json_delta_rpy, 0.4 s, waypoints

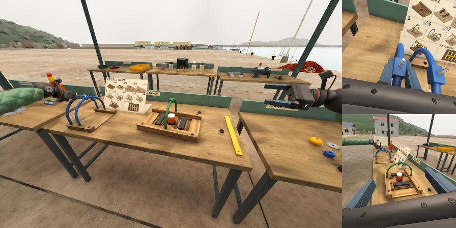R 581 -456 354, 57 82 -7, 80 -53 26, 110. L 997 628 192, 79 -25 -56, -30 -95 0, 23. Base. Head -4 31. Camera 149 -6 532, 85 -6 -52, -7 -100 0

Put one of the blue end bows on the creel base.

{"right": {"position": {"x": 0.1, "y": 0.0, "z": -0.1}, "rotation": {"roll": 0.0, "pitch": -0.1, "yaw": 0.0}}, "left": {"position": {"x": 0.4, "y": -0.1, "z": 30.1}, "grip": 0.01}, "head": {"pan": 0.1, "tilt": 0.0}}
